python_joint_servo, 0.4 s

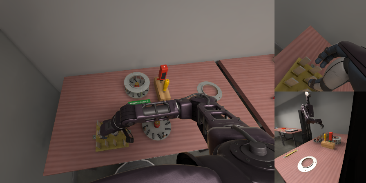R joints 41 29 -85 116 43 -53 0, 300 67 192, 0 0 -100, 9 100 0, 33, tips 13 17 105, 20 62 105, 5 62 105, -8 33 56, -18 33 50. Torso joints 908. Base. Head -14 56. Camera 119 -18 796, 54 -13 -83, -23 -97 0
arm.servo_j([0.720, 0.513, -1.486, 2.027, 0.756, -0.933, 0.000])
arm.gripper.move(0.033)
arm.move_thumb(0.013, 0.017, 0.105)
arm.move_index(0.020, 0.062, 0.105)
arm.move_middle(0.005, 0.062, 0.105)
arm.move_ring(-0.008, 0.033, 0.056)
arm.move_little(-0.018, 0.033, 0.050)
torso.move(0.908)
base.move(0.000, 0.000, 0.000)
head.move(-0.236, 0.986)

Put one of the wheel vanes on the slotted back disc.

arm.servo_j([0.709, 0.509, -1.488, 2.012, 0.750, -0.923, -0.009])
arm.gripper.move(0.025)
arm.move_thumb(0.013, 0.023, 0.105)
arm.move_index(0.020, 0.058, 0.105)
arm.move_middle(0.005, 0.057, 0.105)
